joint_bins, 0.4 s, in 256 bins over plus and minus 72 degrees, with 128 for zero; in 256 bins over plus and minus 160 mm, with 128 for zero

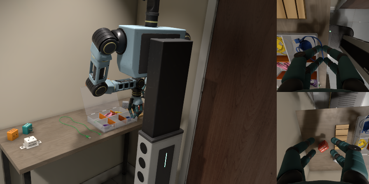R joints -7 -1 11 115 0 -108 -106, 360 -291 896, 0 0 -100, -10 99 0, 40, tips 19 -28 131, 19 28 131, -19 28 131, -19 -28 131. L joints 26 0 -85 87 26 -89 92, 240 -93 828, 0 0 -100, -99 -15 0, 0, tips 19 6 132, 19 -11 132, -19 -6 133, -19 10 132. Torso joints 835. Base. Camera -864 750 1465, 75 -58 -33, -59 -80 8

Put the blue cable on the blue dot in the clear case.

128 128 128 128 128 128 128 91 128 128 128 128 128 128 128 128 128 128 128 128 131 128 132 123 131 130 122 0 128 128 128 128 128 128 128 128 128 128 128 128 128 128 128 128
